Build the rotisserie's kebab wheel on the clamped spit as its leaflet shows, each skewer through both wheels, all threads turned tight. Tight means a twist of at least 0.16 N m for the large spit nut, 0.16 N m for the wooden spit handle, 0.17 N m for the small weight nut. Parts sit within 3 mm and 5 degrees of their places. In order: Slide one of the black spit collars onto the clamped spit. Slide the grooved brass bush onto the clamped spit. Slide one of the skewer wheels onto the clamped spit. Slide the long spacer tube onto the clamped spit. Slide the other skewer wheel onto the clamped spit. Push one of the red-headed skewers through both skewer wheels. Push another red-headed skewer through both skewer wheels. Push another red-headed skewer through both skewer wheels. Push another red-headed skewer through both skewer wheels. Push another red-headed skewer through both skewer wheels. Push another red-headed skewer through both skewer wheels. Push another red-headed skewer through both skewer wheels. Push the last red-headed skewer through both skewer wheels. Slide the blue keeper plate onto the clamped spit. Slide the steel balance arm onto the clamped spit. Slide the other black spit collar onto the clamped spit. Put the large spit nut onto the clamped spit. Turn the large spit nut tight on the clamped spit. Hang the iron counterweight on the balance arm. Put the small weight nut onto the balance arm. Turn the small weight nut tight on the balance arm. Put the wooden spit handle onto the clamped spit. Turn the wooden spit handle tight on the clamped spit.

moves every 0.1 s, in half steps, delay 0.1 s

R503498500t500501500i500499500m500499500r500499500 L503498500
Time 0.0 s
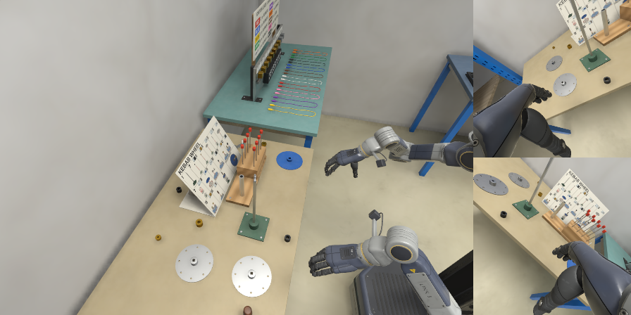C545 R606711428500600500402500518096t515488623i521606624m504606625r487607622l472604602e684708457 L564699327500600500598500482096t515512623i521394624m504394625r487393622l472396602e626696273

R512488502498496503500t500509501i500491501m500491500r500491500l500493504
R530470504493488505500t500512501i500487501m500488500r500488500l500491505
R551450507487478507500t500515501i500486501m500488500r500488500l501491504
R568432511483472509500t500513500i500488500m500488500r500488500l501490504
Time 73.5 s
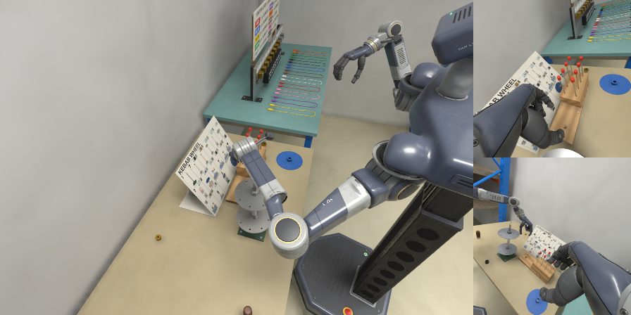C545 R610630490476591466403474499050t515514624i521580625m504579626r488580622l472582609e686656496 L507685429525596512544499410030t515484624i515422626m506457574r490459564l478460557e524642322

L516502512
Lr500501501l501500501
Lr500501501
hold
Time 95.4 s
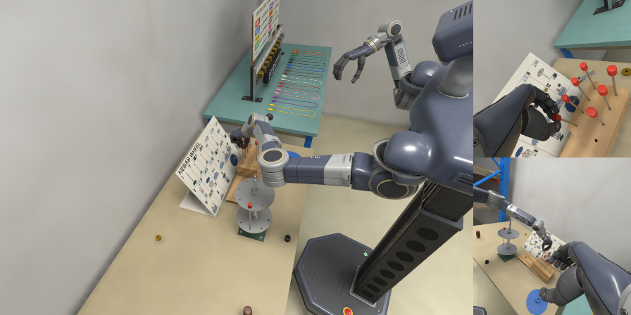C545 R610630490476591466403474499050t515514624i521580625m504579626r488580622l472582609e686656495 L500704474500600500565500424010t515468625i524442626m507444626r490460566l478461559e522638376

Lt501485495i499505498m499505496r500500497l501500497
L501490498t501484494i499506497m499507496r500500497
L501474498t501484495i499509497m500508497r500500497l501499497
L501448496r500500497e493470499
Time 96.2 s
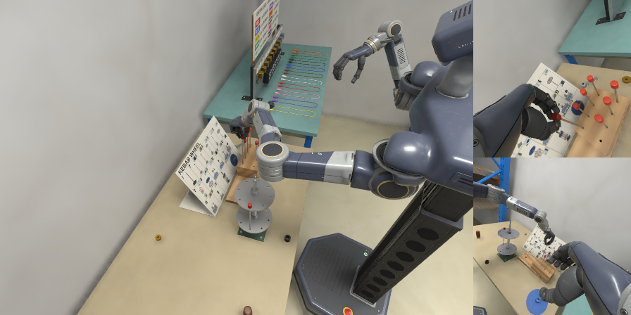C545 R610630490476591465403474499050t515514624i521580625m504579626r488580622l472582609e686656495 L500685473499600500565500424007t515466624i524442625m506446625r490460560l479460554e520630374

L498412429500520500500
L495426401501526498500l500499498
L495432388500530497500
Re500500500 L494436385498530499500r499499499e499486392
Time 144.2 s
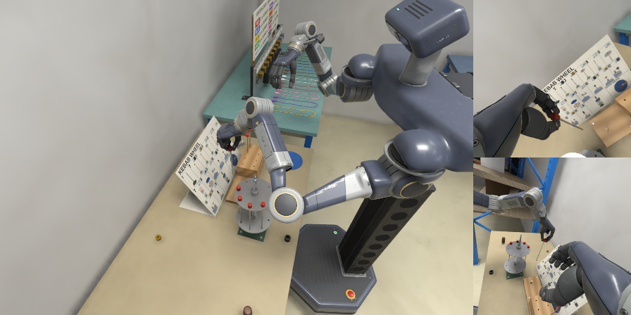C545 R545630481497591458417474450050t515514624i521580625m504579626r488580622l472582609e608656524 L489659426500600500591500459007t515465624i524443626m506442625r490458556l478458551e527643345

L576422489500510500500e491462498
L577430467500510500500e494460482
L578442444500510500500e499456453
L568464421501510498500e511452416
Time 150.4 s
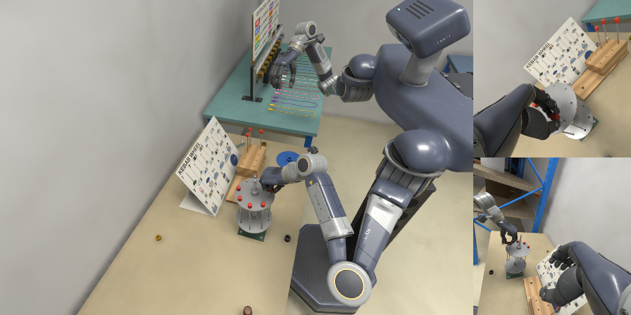C545 R545630481497591458417474450050t515514624i521580625m504579626r488580622l472582609e608656524 L525683391498600502582503443007t515465624i524443625m506442625r490457556l478458551e557658301

L503510500
L503510500
L501510498
L502510497
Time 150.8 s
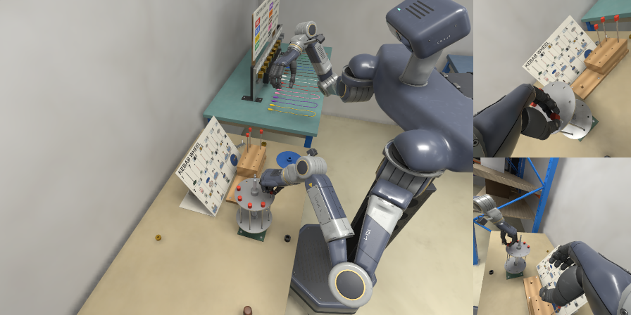C545 R545630481497591458417474450050t515514624i521580625m504579626r488580622l472582609e608656524 L524686391498600502582503443007t515465624i524443625m506442625r490457556l478458551e558659301

L504510498
L503510500
L501510498
L501510498
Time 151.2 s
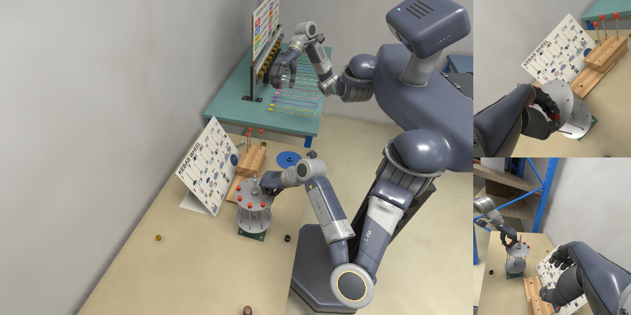C545 R545630481497591458417474450050t515514624i521580625m504579626r488580622l472582609e608656524 L525688391498600502582503443007t515465624i524443625m506442625r490457556l478458551e560661300

L501510498
L501510498
L501510498
L503506500
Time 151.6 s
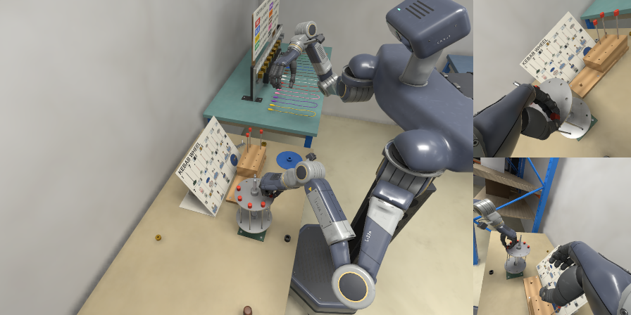C545 R545630481497591458417474450050t515514624i521580625m504579626r488580622l472582609e608656524 L524691391498600502582503443007t515465624i524443625m506442625r490457556l478458551e561662300

hold
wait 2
Lt502490497i499507497m500504498
L501498498t500497499i500502499m500501499
L501496498t500501500i500499500m500499500
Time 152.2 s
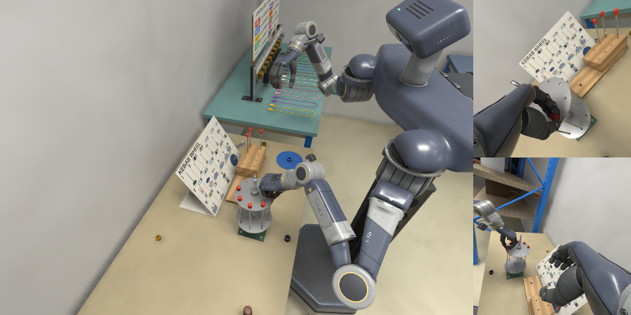C545 R545630481497591458417474450050t515514624i521580625m504579626r488580622l472582609e608656524 L525691391498600502582503443008t515465624i524443625m506442625r490457556l478458551e562662300

L502492497t500502500i499498500m500498500
L502474497t500503500i499497500m500497500e484482500
L503452492t500504500i500495500m500496500
L507430475504500498500t500512500i500487500m500488500r500500503l500500503
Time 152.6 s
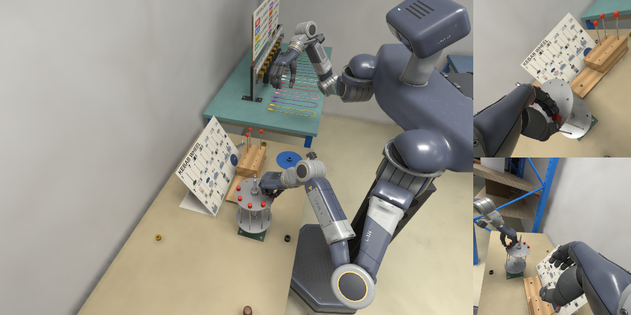C545 R545630481497591458417474451050t515514624i521580625m504579626r488580622l472582609e608656524 L525686390498600502582503443015t515469624i524439625m506438625r490457556l478458551e559659300

L512416453508502499500t500517500i500481500m500482500r500500504l501502505
L515412430516504500500i500485500r500501504l500501503
L517416414518506499500r500504505l501502505
L518418407518506499500r500503504l501502503
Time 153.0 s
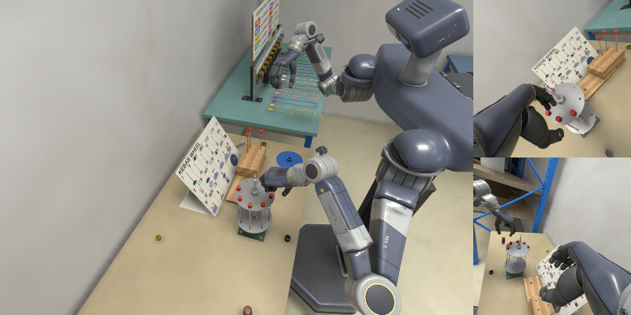C545 R545630481497591458417474450050t515514624i521580625m504579626r488580622l472582609e608656524 L527669379499599510581507442048t514484624i524421626m506422625r490458561l478460555e567655293

L518418407520506498500r500502503l501501503
L517418408520508498500r500500502e583498479
L515416407520508498500e565494486
L515416407520506498500r500499501l500500501e546492491
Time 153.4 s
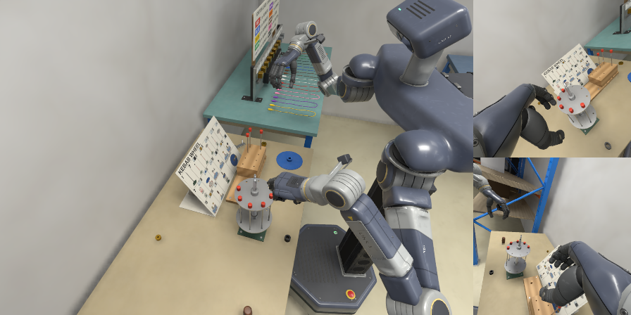C545 R545630481497591458417474451050t515514624i521580625m504579626r488580622l472582609e608656524 L530651360500597524578515440050t514486624i524421626m506420625r490461565l479461559e588655285

L516420410520506498500r500499501e530488491
L515430420517506498500e520484491
L514440432514504498500
L509456451511502499500
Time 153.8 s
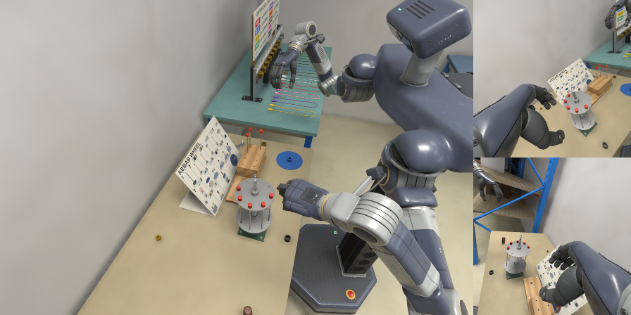C545 R545630481497591458417474450050t515514624i521580625m504579626r488580622l472582609e608656524 L534634342501593537576523439050t514486624i524421626m506420625r490460566l479461560e596652283

L506470467507502498500
L504484483504502498500
hold
hold
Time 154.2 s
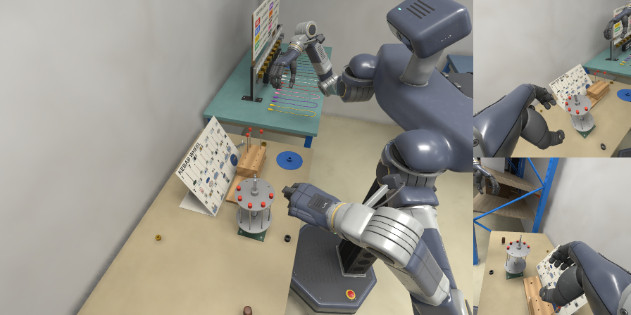C545 R545630481497591458417474450050t515514624i521580625m504579626r488580622l472582609e608656524 L534629336503591542575526439050t514486624i524421626m506420625r490460566l479461560e596650282

hold
hold
L502500501
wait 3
Rt500499500i500501501
Rt500494501i501508502m500504501r500494498l500499500
Rt500485501i501515501m501513501r501477488l502483498
Rt500478499i502521498m502521500r502462465l506463483
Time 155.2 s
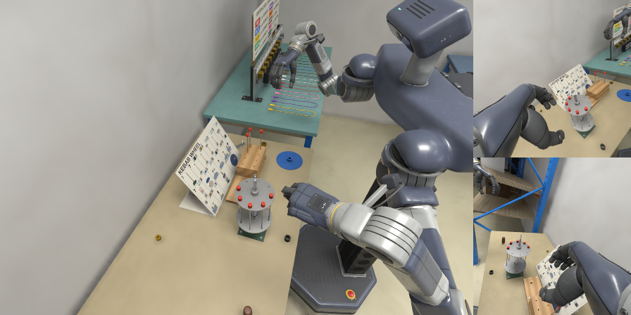C545 R545630481497591458417474450054t515513625i521582626m504580626r488578621l472581609e608655524 L534629336503591542575525439050t514486624i524421626m506420625r490460566l479461560e596650282

Rt500480498i502515498m502522499r502470454l507460461
Ri501510498r502486460l503477456
Ri501505499l501494472
Rl500501488
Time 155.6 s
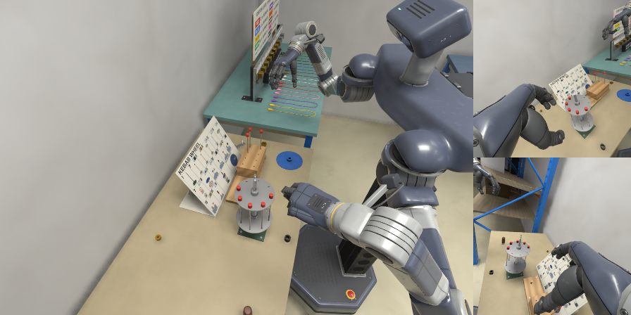C545 R545630481497591458417474450096t515489623i523604625m506606626r490540570l479538567e608655524 L534629336503591542575525439050t514486624i524421626m506420625r490460566l479461560e596650282

Rr500500498
Rl500501497
R496510502503502500500t500513501i500492501m500492499
R485528506506506499500t500512501i500488501m500488499
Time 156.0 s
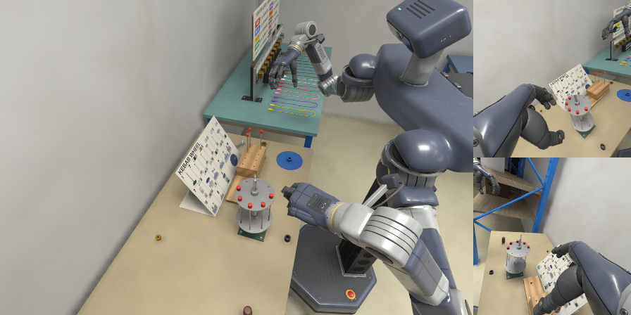C545 R545630481497591458417474450096t515488623i524606624m506606626r490540567l479539561e608655524 L534629336503591542575525439050t514486624i524421626m506420625r490460566l479461560e596650282

R471548510510510497500t501513501i500487501m500488500
R459568516514514496500t501508501i500488500m500487501
R449582518519516495500i500488500m500487500e500528484
R444592522521518496500i500489500m500488500e501528483
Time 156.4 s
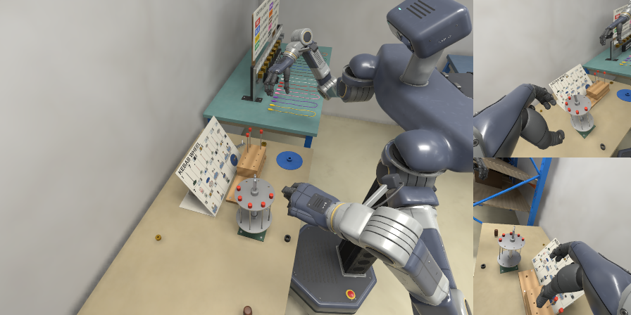C545 R538641484496594465413480455074t515502626i524591626m506592625r490540567l478539560e607660521 L534629336503591542575525439050t514486624i524421626m506420625r490460566l479461560e596650282

R441596522521520496500t499501498i500489500m500488500e499530482
R441598522522520495500t499506499i500488500m500488500e495528481
R441596522522520495500t500509500i500495500m500495500e491526480
R440596521521520496500t500510500i500495500m500495500e488526480
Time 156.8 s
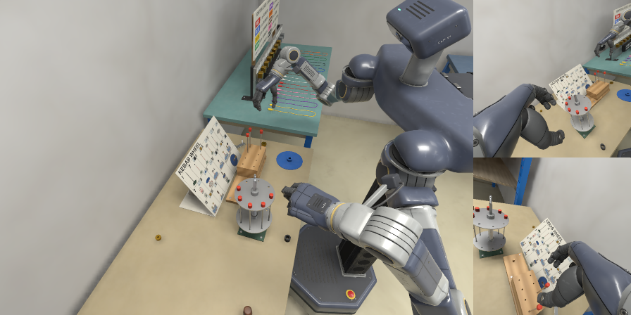C545 R525662489497598480407490465054t515507625i524576626m506575625r490540567l478539560e607666517 L534629336503591542575525439050t514486624i524421626m506420625r490460566l479461560e596650282

R443590521521518496500t500511500i500497500e485522483
R452578518518516497500t500511500e484516485
R463560514514514498500t501508499i499494499m500495499r500500499l500500499e487514487
R474542510510510500500t500502500i500499500m500499500l501500500e491510493
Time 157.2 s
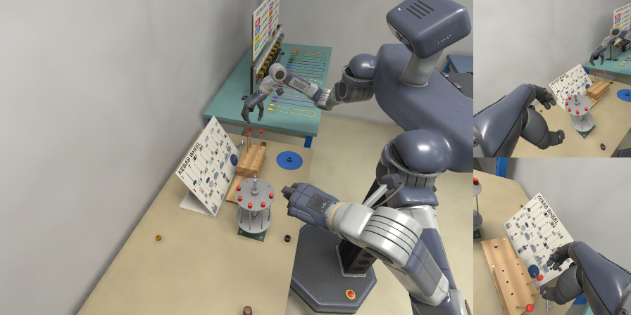C545 R513682494500600495403499477036t515519625i524571626m506571625r490540567l478539560e603671514 L534629336503591542575525439050t514486624i524421626m506420625r490460566l479461560e596650282

R487524507507506501500t500501500i500501500m500501500
R495510503
hold
hold
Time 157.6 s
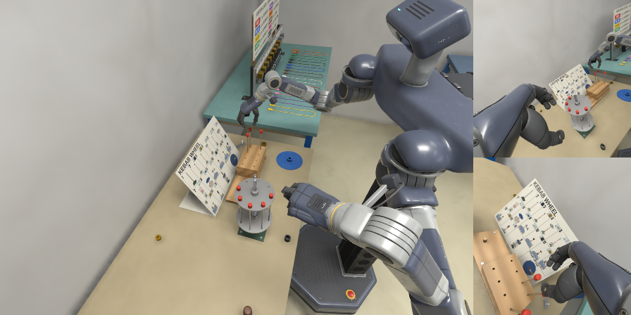C545 R509688496500600500402500482032t515523625i524570625m506570625r490540566l479539559e602672513 L534629336503591542575525439050t514486624i524421626m506420625r490460566l479461560e596650282

hold
hold
hold
R503498502
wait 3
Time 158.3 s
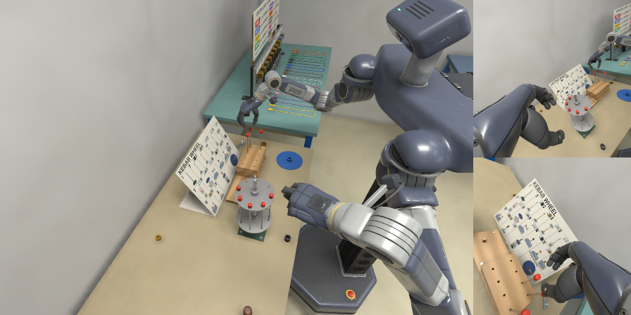C545 R509688496500600500402500482032t515523625i524570625m506571625r490540566l479539559e602672512 L534629336503591542575525439050t514486624i524421626m506420625r490460566l479461560e596650282

R498520499t500504500i500498500m500499500
R496544499t500509498i500496499m500496499r500500498l500500499
R496556499t500504500i500498500m500498500r499500500l499500500
R497554498t500498500i500501500r500500501
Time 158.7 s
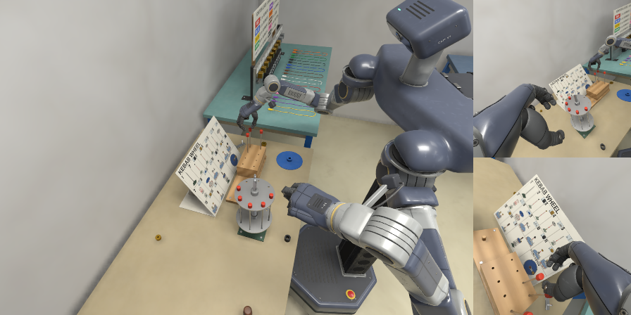C545 R508695496500600500402500482024t515529624i524567625m506568625r490540565l479539559e603674510 L534629336503591542575525439050t514486624i524421626m506420625r490460566l479461560e596650282

R498544499l500500501
R500532500i500501500
R503516500
hold
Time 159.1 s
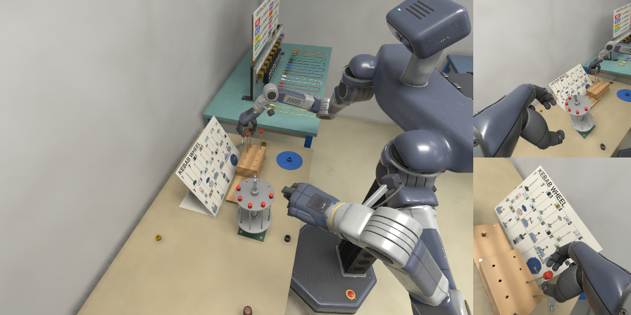C545 R507704495500600500402500481029t515525624i524569625m506568625r490540566l479539560e605679506 L534629336503591542575525439050t514486624i524421626m506420625r490460566l479461560e596650282

R502498501
hold
Rt500504500i500496500m500496500
Rt500505500m500495500
Rt500505500i500495500m500495500
Rt500504500i500495500m500495500
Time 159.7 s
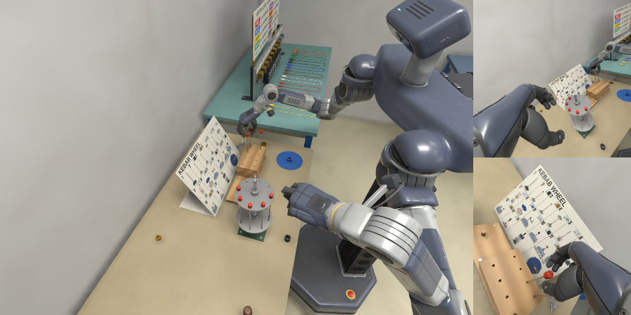C545 R507704495500600500402500482023t515528624i524566625m506565625r490540566l479539560e605679506 L534629336503591542575525439050t514486624i524421626m506420625r490460566l479461560e596650282

Rt500504500i500495500m500495500
Rt500504500i500495500m500495500
Rt500504500i500495500m500495500
Rt500504500i500495500m500495500
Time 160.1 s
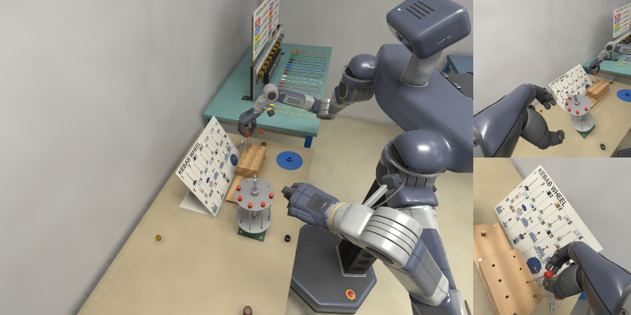C545 R507704495500600500402500482012t515533624i524560625m506559625r490540566l479539560e605679506 L534629336503591542575525439050t514486624i524421626m506420625r490460566l479461560e596650282

Rt500501500i500499500m500499500
Rt500508498i499498499m500498498r500500499l500500499
Rt501514495i499495498m500495497r500500497l501500497
Rt501517494i498493497m500493496
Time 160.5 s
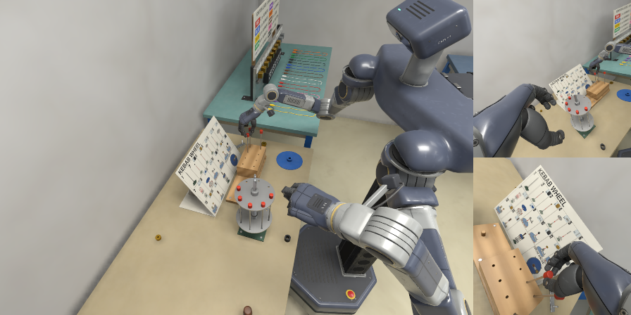C545 R507704495500600500402500482010t515533625i524558626m506558626r490540566l479539560e605679506 L534629336503591542575525439050t514486624i524421626m506420625r490460566l479461560e596650282

R503498500t501515495r500500497l501501497
R503484500t501515495i498491497m499491496r500500497l501500497
R503464500r500500497e492482519
R502442501r500500497l500500498e483470530
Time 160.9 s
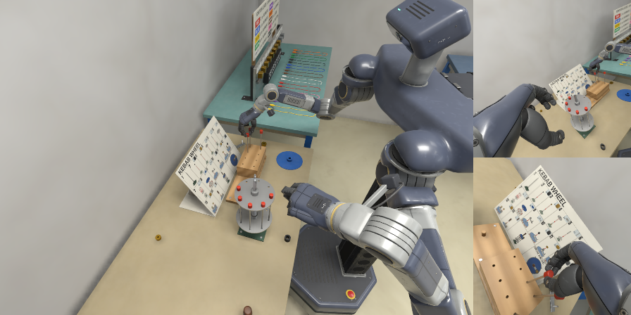C545 R507702495500600500402500482008t515535624i523558625m506557625r490540562l479540556e605678506 L534629336503591542575525439050t514486624i524421626m506420625r490460566l479461560e596650282

R503422500e475464534
R502406494m500493497r500500497l500500498e468456536
R504400485498498499500e464450538
R509410456498492499500r499501498l500501498e461454530
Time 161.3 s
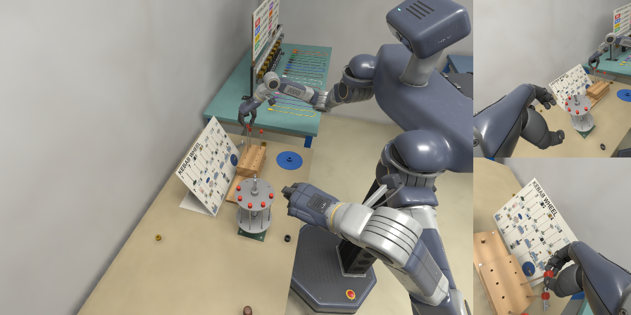C545 R507686495500600500402500482007t515535624i524558625m505556625r491540559l479540554e600671513 L534629336503591542575525439050t514486624i524421626m506420625r490460566l479461560e596650282

R516422423500486500500e457462519
R519434403500484500500e450466511
R520440395500482500500r500501499l500501499e441466507
R521442394498482499500e432462502
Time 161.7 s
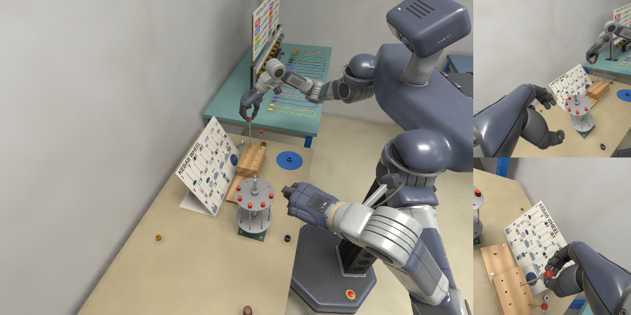C545 R510669480500600500404500473007t515535624i524558625m506556625r490541557l479541552e591662518 L534629336503591542575525439050t514486624i524421626m506420625r490460566l479461560e596650282

R521444394498482499500e426456497
R520444395500482500500r500502499e419452489
R520444395500480500500e414448480
R521444394497480500500e413444469
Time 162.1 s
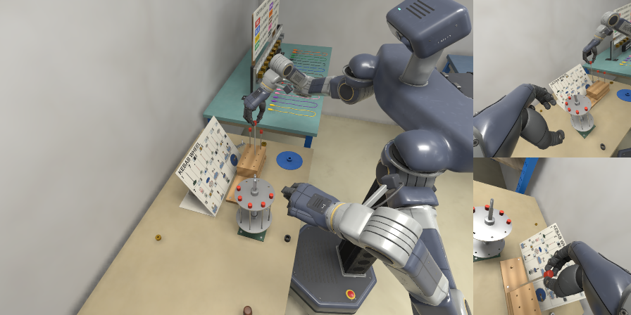C545 R514656457500600500408500460007t515535624i524558625m506556625r490542556l478541551e574652517 L534629336503591542575525439050t514486624i524421626m506420625r490460566l479461560e596650282

R522444392497482500500e413442459
R522450392498482499500e416438448
R522458392500482500500e420444436
R521472397500484500500e431458432
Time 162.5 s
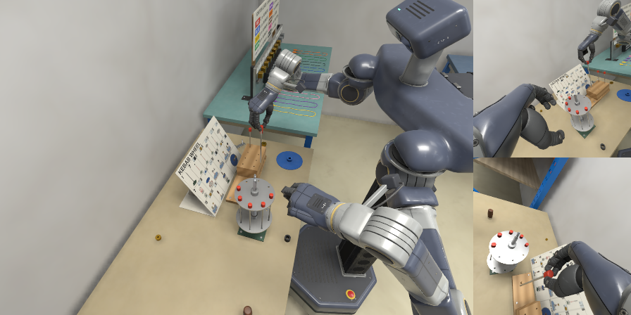C545 R518644433500600500415500447007t515535624i524558625m506556625r490543556l478541551e555638509 L534629336503591542575525439050t514486624i524421626m506420625r490460566l479461560e596650282

R519484405497486500500e447468438
R516494426497488500500e463482447
R514498444499490502500e474488459
R510500459500492500500e481492467
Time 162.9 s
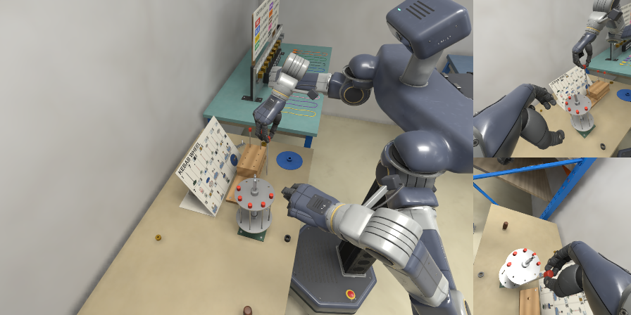C545 R521640412500600500421500438007t515535624i524558625m506556625r490543556l478541551e542631495 L534629336503591542575525439050t514486624i524421626m506420625r490460566l479461560e596650282

R509500469
R505498484497498500500
R502498497
hold
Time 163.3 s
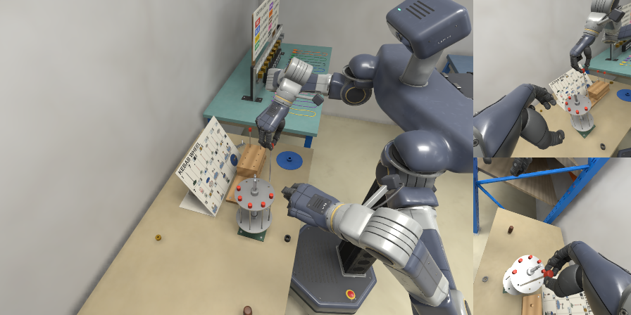C545 R523640404500600500424500435007t515535624i524558625m506556625r490543556l478541551e539629489 L534629336503591542575525439050t514486624i524421626m506420625r490460566l479461560e596650282

hold
hold
Rm500494498
hold
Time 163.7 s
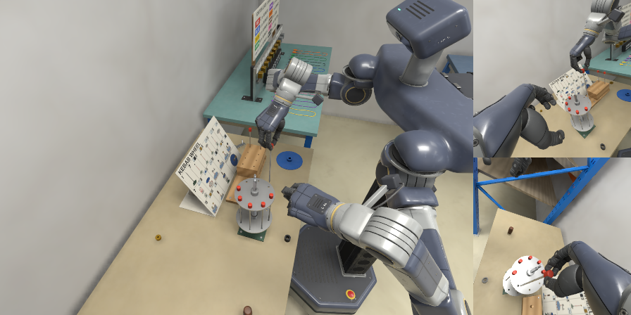C545 R523640404500600499424500435007t515535624i524558625m506556625r490543556l478541551e539629489 L534629336503591542575525439050t514486624i524421626m506420625r490460566l479461560e596650282

hold
hold
R505502504502500501500
R506506502
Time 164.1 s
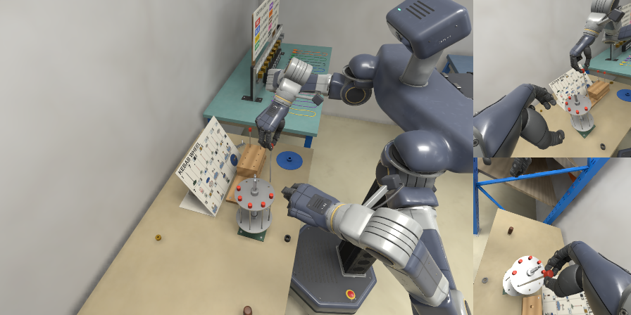C545 R523640404500600499424500435007t515535624i524558626m506556625r490543556l478541551e539629489 L534629336503591542575525439050t514486624i524421626m506420625r490460566l479461560e596650282

R506508499500500503500
R507508498499500504500
R506510499501500506500
R506510499
